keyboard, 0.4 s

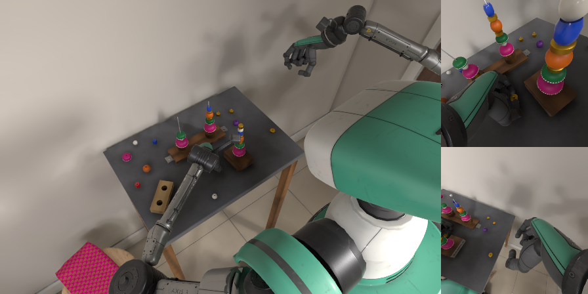R 224 633 751, -26 90 -34, -58 14 80, 17, tips 17 24 106, 17 69 108, 7 44 74, -10 40 66, -21 39 60. L -21 843 550, 32 95 3, 43 -12 -90, 6, tips 18 -31 106, 18 -59 108, 6 -44 73, -10 -40 65, -21 -39 58. Base. Camera 841, -1 81 59, 100 1 0

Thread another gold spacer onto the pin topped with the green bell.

R> x1 L> a2 r22 w2 x4 thumb 0 -2 1 index 0 1 0 middle 0 0 -2 ring 0 -1 -2 little 0 -1 -1
